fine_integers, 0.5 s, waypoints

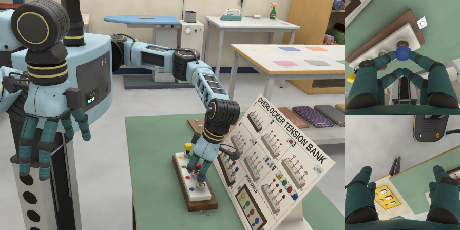R 260 -398 348, 0 0 -100, 0 100 0, 112, tips 19 -66 131, 19 66 131, -19 66 131, -19 -66 131. L 457 -40 100, -25 3 -97, -11 -99 0, 18, tips 19 17 130, 19 -17 131, -19 -5 126, -19 6 126. Base. Camera 578 -807 660, -23 87 -44, 96 28 5
25986,-39826,34793,13,-31397,-19,11170,1858,-6584,13116,1857,6570,13121,-1857,6569,13121,-1857,-6569,13122,45668,-3959,10018,-30922,1756,4007,1771,1859,1690,13024,1857,-1701,13076,-1857,-489,12629,-1857,559,12641,0,0,0

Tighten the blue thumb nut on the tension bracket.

25971,-39791,34803,14,-31408,-37,11170,1858,-6583,13117,1857,6567,13123,-1857,6567,13123,-1857,-6567,13123,47171,-2458,10052,-22059,19674,2843,263,1841,-358,12053,1857,1425,11414,-1857,1277,11580,-1857,-1126,11685,-11,3,-1
